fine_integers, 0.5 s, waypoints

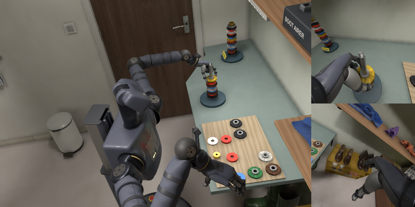R 460 -279 387, 0 0 -100, 100 0 0, 96, tips 15 -12 123, 21 106 124, 4 106 125, -13 107 122, -28 104 102. L 340 649 184, 35 -34 -87, -65 -76 3, 45, tips 14 -5 125, 14 -86 126, 6 -45 63, -10 -43 56, -22 -42 51. Camera 511 -873 1256, -28 73 -62, 96 21 -18
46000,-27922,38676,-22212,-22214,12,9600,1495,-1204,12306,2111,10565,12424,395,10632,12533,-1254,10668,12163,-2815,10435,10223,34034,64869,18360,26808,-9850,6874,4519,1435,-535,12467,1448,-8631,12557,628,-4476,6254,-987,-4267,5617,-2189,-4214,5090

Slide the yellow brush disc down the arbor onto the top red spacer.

45955,-28013,38682,-22210,-22214,3,9600,1492,-1200,12307,2112,10562,12425,393,10631,12533,-1256,10666,12164,-2816,10434,10224,33978,64768,17440,26863,-9965,6812,3039,1522,-1802,12462,1539,-7307,12531,626,-4478,6245,-1009,-4213,5572,-2116,-4119,5095
